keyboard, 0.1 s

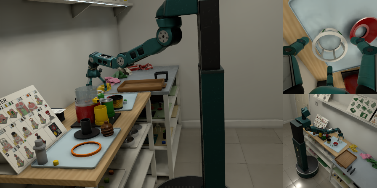R -363 443 1850, 0 100 0, 55 0 -84, 125, tips 0 -71 153, 61 35 153, -62 36 152. Base. Camera 1320, -2 26 96, 100 9 0

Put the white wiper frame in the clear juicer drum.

> f3
